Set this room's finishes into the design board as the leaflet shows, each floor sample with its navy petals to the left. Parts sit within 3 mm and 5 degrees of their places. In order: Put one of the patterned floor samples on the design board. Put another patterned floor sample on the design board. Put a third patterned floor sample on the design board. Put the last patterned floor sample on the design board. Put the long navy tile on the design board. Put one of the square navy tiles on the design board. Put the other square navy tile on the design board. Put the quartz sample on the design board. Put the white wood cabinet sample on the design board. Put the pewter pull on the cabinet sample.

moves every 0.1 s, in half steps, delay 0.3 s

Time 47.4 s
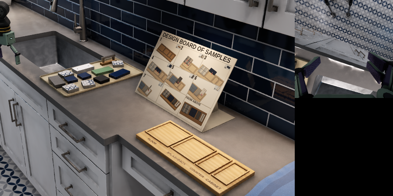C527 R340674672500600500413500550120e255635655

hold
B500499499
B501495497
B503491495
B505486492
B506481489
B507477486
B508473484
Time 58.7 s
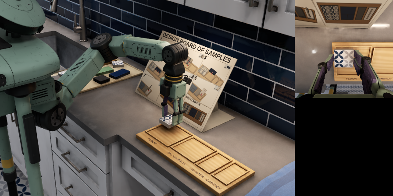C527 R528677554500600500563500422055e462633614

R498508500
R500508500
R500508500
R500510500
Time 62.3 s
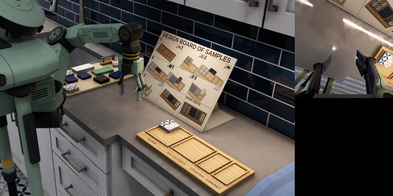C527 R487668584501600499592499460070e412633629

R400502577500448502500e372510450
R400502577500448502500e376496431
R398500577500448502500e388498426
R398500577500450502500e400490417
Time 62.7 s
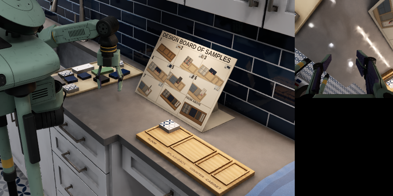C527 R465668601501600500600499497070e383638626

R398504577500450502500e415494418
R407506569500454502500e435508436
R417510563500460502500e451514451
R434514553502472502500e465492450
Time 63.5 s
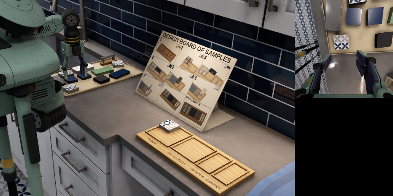C527 R425670631501600499580500560070e347639598

hold
hold
hold
hold
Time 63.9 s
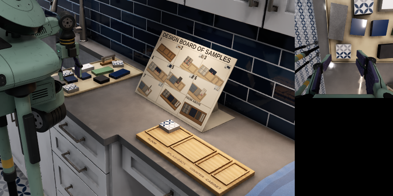C527 R420673635500600500578500563070e344640594

R500512500
R498526500
R496536501
R498538498
R500534500
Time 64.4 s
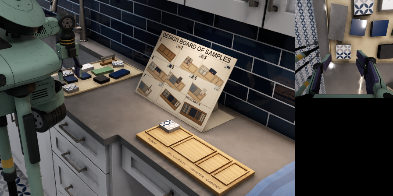C527 R420674635500600500578500563070e344640594

R500528500500502500496
R500520500
R500514500500500500500
hold
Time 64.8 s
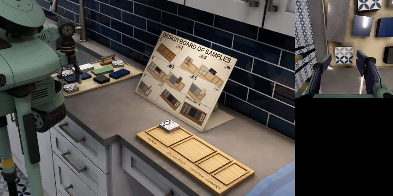C527 R420682635500600500578500563070e342644594

R500502500
R500500500500500500482
hold
hold
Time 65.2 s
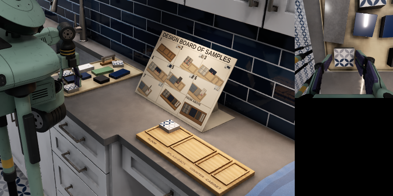C527 R420685635500600500578500563066e342645594

hold
hold
hold
R500500500500500500490
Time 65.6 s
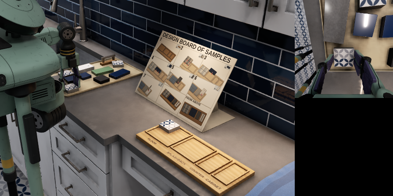C527 R420685635500600500578500563055e342645594

hold
hold
hold
hold
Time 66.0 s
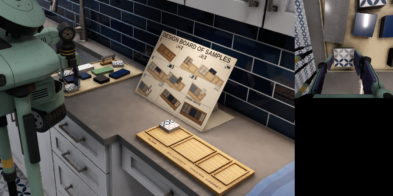C527 R420685635500600500578500563055e342645594

R500482500
R502462498
R514442489
R531430475500502500500
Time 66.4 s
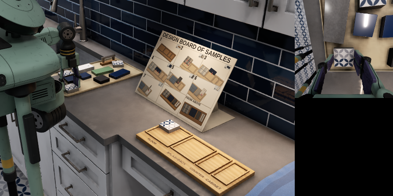C527 R420685635500600500578500563055e342645594

R561438452500514500500e537466529
R584458433500528500500e548480551
R596478424498550500500
R601488419498568500500
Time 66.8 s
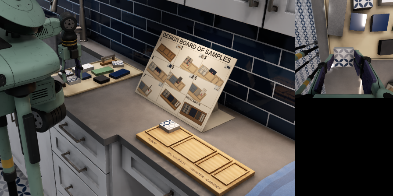C527 R424672631500600501579500561055e345638595

R603496418498580500500
R605500418500590498500
R601500421500590498500
R603500416498592498500e627500568
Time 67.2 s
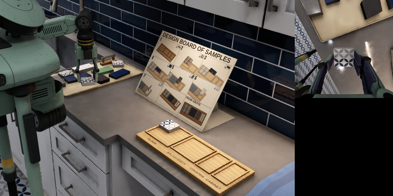C527 R445667614499600500597500525055e357634607

R601502419498590500500e637500558
R603502418500592498500e649500545
R605500418500592498500
R601500419500590498500
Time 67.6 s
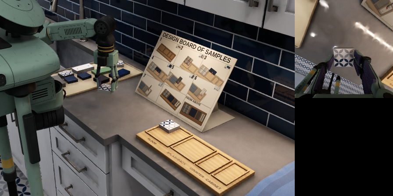C527 R467667597499600500591501459055e381632622

R603500418500592498500
R605500418500592498500
R603500418500590498500
R601500421500590498500
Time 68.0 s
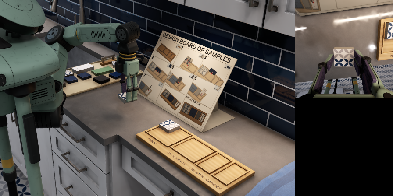C527 R489667579499600500544501410055e414631629

R603504418500592498500e641528451
R603508418500590498500
R596514426500582498500
R584518437500568498500
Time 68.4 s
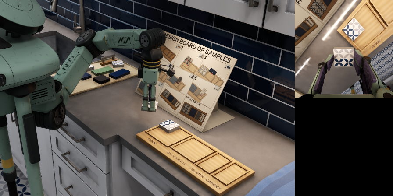C527 R511667561499600500478500402055e446633623

R569528448500550498500
R551536462500532498500
R531534481500516498500
R515526493
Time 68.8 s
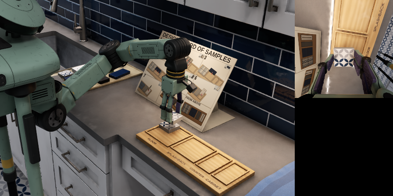C527 R530670546499600500429499429055e471639610

R504516499
hold
hold
hold
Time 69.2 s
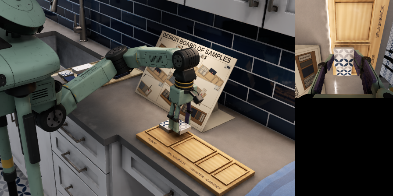C527 R536677541500600500422500437055e478643605

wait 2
R500502502
R500506502
R500510500
R500510500
R500510500
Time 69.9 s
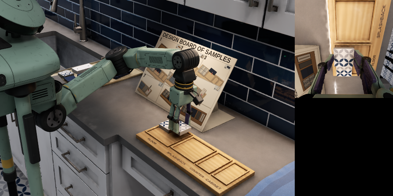C527 R536678542500600500422500437055e478643605

R500510500
R500512500
R500512500
R500510500
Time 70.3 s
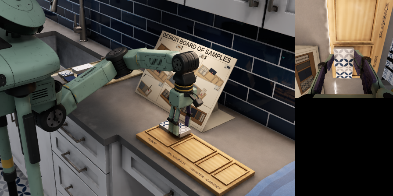C527 R536680542500600500422500437055e478644606

R500508500
R500506500
hold
hold
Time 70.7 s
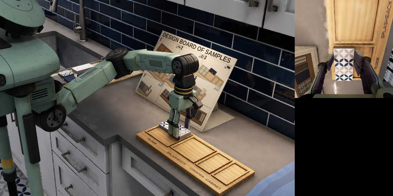C527 R536682542500600500422500437055e478645606

R500502500500500500510
R500502500500500500509
hold
hold
hold
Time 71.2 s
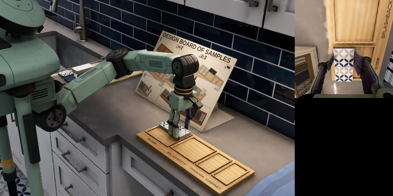C527 R536682542500600500422499437056e478646607

hold
R500484500
R497466503
R483450514
R464442532500498500506
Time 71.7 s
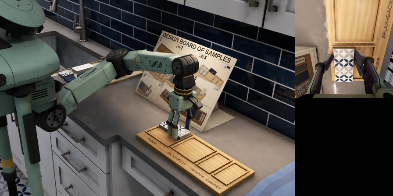C527 R536683542500600500422500437064e478646607

R439450556500496498500
R420468575500492498500e407470563
R414484586500486500500e394478566
R415492590498480500500
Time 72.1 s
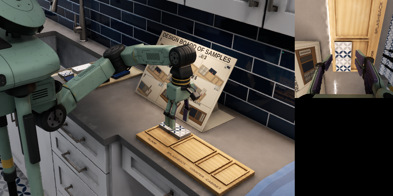C527 R532673545500600500423500437064e474641608

R419498597498476500500
R423498599498476500500e380500549
R428500600498476502500e373492536
R429500606500474502500e377504529
